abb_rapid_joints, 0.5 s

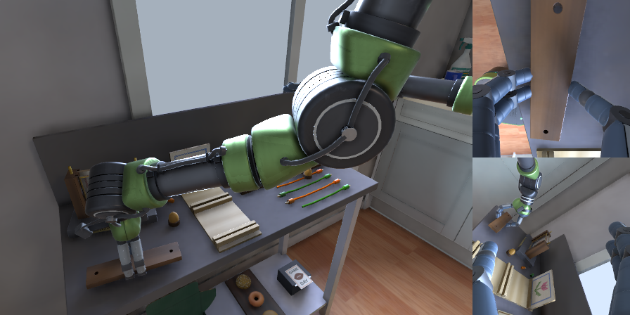R joints -30 4 86 55 -87 -53, 380 200 297, -8 100 -1, 47 5 88, 126, tips 0 -75 146, 12 74 147, -12 74 147. L joints 67 7 65 40 -59 101, 301 596 42, -2 0 -100, 99 10 -2, 39, tips 0 27 144, 12 -29 146, -12 -29 146. Torso joints 832. Base. Camera -149 507 518, 84 -26 -48, -29 -96 1
T_ROB_R: MoveAbsJ [-29.8,3.6,86.0,54.9,-86.9,-53.2], vmax, fine, tool0;
T_ROB_R: g_MoveTo 126.1;
T_ROB_R: Set_thumb [0.0,-74.9,145.6];
T_ROB_R: Set_index [11.5,73.7,146.7];
T_ROB_R: Set_middle [-11.5,73.7,146.7];
T_ROB_L: MoveAbsJ [67.1,7.2,65.2,40.0,-58.5,101.3], vmax, fine, tool0;
T_ROB_L: g_MoveTo 38.9;
T_ROB_L: Set_thumb [0.0,27.0,144.1];
T_ROB_L: Set_index [11.5,-29.1,146.2];
T_ROB_L: Set_middle [-11.5,-28.9,146.4];
Set_torso [832.5];
Set_base [0.0,0.0,0.0];

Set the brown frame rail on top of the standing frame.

T_ROB_R: Set_index [11.5,73.6,146.8];
T_ROB_R: Set_middle [-11.5,73.6,146.8];
T_ROB_L: MoveAbsJ [57.3,15.3,73.0,32.9,-67.6,118.7], vmax, fine, tool0;
T_ROB_L: g_MoveTo 23.9;
T_ROB_L: Set_thumb [0.0,-5.4,129.2];
T_ROB_L: Set_index [11.5,-0.1,136.2];
T_ROB_L: Set_middle [-11.5,1.1,135.4];
Set_base [0.0,-0.1,0.0];
